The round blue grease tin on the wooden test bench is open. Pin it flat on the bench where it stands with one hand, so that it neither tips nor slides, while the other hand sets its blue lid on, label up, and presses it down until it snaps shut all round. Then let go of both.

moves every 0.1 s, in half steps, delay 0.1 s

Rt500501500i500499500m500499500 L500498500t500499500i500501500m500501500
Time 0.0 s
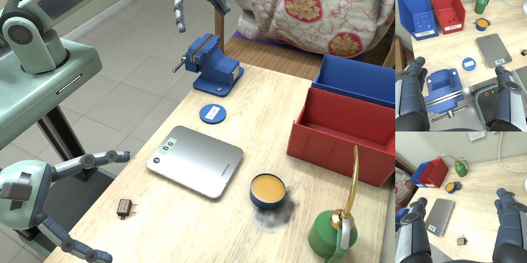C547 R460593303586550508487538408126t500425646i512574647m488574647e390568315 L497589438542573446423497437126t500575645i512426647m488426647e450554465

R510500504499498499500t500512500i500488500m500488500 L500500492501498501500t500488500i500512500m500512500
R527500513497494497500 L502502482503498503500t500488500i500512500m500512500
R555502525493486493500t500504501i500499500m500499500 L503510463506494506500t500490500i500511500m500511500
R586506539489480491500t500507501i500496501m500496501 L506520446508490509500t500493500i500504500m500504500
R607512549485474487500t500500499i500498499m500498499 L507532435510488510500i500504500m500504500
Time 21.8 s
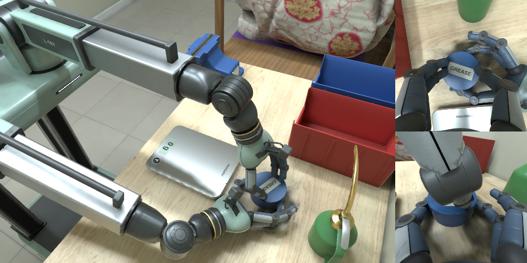C547 R532649336585521549552488415091t500437646i512561647m488530647e458628315 L531640339537591479436508424048t500533646i512468647m488468646e488585365

L500536500t500501500
Rm500497499 L500536503
Rm500496499
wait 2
Rm500495500 L500526503t500503502m500502501
L500516503
L500504503
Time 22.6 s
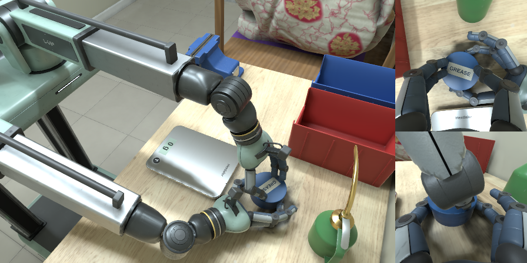C547 R532649336585520549552488415091t500437646i512561647m488530647e458629315 L531641338537590479436508423048t500532644i512468647m488467646e488586365

L500492503m500503501
L500482503
Rm500497499 L500474500t500503501
Rm500498499 L500474500t500501500m500499500
Rm500499499 Lt500499500
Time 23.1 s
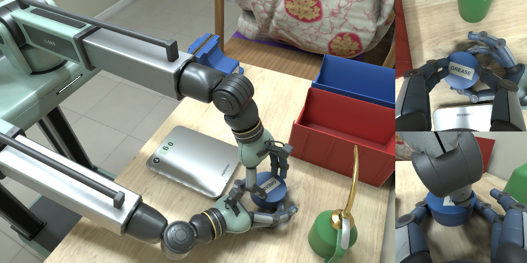C547 R532649336585521549552488415091t500436645i512561647m488528647e458629315 L531639339536591480436508424049t500535646i512468647m488469647e489583365

Rm500500499 Lt500498499
Rm500501499
hold
Rm500500501
Rm500500502
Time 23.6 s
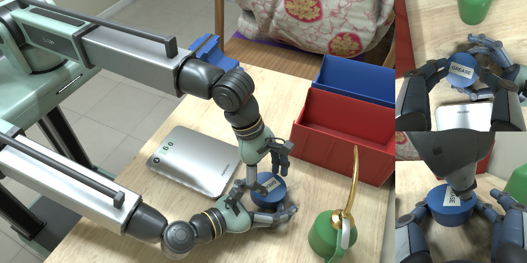C547 R532649336585521549552488415092t500436645i512561647m488530646e458629315 L531637339536591480436509424048t500533645i512468647m488468647e489582365

hold
Rm500499500
hold
Rt500501500m500531499 L499492501t500512500i500488500m500488500
Rt500495500i500505500m500538498 L500480503t500516500i500484500m500484500
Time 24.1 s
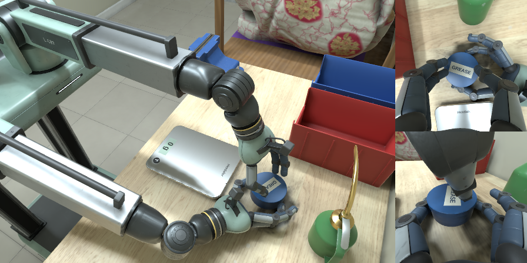C547 R532649336585521549552488415091t500437646i512561647m488530647e458629315 L531637339536591480436509424048t500533645i512468647m488468647e489582365

Rt500495500m500533498 L506462509497500500500
Rt500497500i500504500m500514498 L515444519496500501500t500507500
R494494500m500503500 L524434530493500501500
R489488497 L533430540493500501500
R477478491500500503500 L539436549491502503500
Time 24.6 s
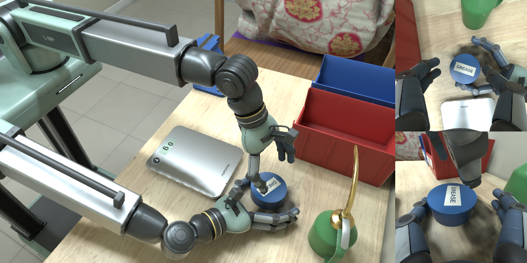C547 R532649336585521549552488415117t500433646i512566647m488567646e458629315 L533630341536591478436507423079t500549646i512453647m488453647e490576368

R466466485497500506500 L543440553
R456452478494502511500 L545448554493500501500
R449440474491502517500 L543454553494500503500
R448430470488504520500 L536462546494500503500
R450426468488504522500 L529472536496500501500
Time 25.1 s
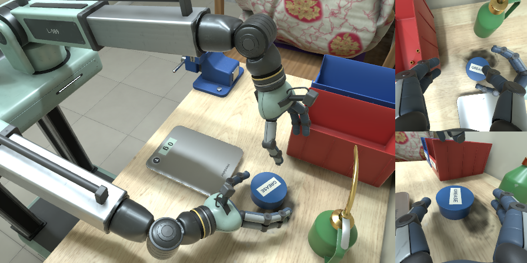C547 R526643333584525548552489415116t500433645i512566647m488566647e452620314 L541619350534590474435503424080t500549646i512452647m488452647e499566378

R452426468487504524500 L518482524
R457430470488502522500 L510490513
R465440475490502518500
R473454481491502514500
R482470487
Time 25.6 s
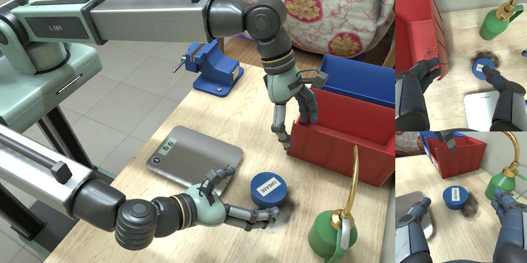C547 R516629326580542543552490415116t500433645i512566647m488566647e445600311 L546615356534590472436500424080t500549646i512452647m488452647e503563383

R490484493
hold
hold
hold
hold
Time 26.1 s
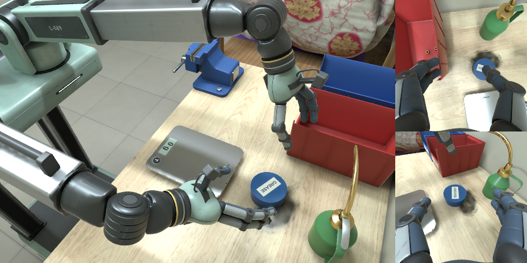C547 R514625325578546542551490415116t500433645i512566647m488566647e444595311 L546615356534590472436500424080t500549646i512452647m488452647e503563383

hold
hold
hold
hold
hold
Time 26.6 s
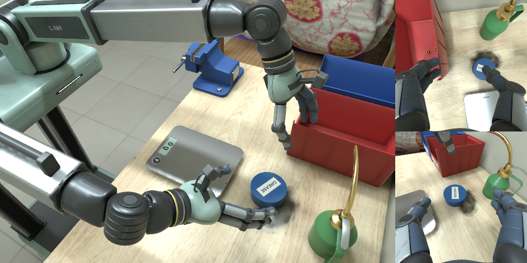C547 R514625325578546542551490415116t500433645i512566647m488566647e444595311 L546615356534590472436500424080t500549646i512452647m488452647e503563383

hold
hold
hold
hold
hold
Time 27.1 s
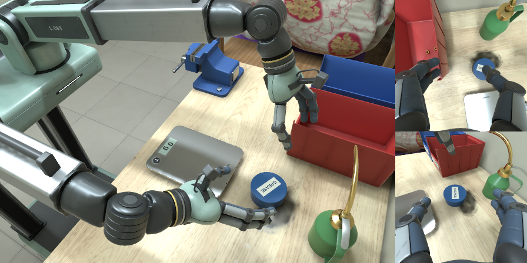C547 R514625325578546542551490415116t500433645i512566647m488566647e444595311 L546615356534590472436500424080t500549646i512452647m488452647e503563383

done
